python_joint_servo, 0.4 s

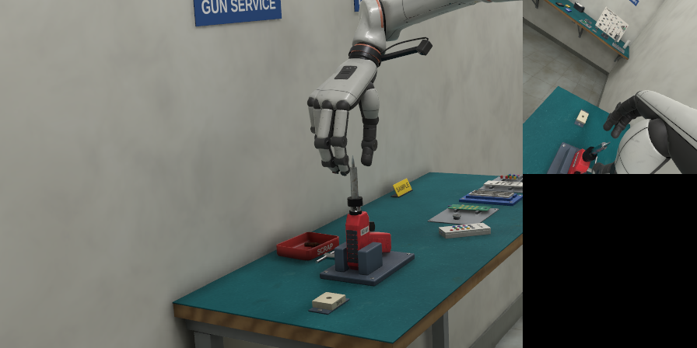R joints 15 17 86 5 103 -137, 584 -2 1009, 0 0 -100, 10 100 0, 60, tips 22 24 177, 34 107 178, 9 103 178, -14 57 94, -30 56 84. Torso joints 405. Base. Camera -253 1314 1305, 62 -76 -20, -78 -62 -7
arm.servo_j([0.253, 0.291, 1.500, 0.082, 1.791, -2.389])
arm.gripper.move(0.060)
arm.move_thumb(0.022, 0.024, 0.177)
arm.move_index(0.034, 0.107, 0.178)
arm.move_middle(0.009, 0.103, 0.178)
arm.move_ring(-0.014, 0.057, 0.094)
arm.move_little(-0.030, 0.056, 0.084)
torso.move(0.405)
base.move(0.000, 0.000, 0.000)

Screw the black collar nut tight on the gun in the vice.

arm.servo_j([0.229, 0.393, 1.424, -0.036, 1.938, -2.629])
arm.gripper.move(0.036)
arm.move_thumb(0.022, 0.039, 0.177)
arm.move_index(0.034, 0.094, 0.178)
arm.move_middle(0.009, 0.095, 0.178)
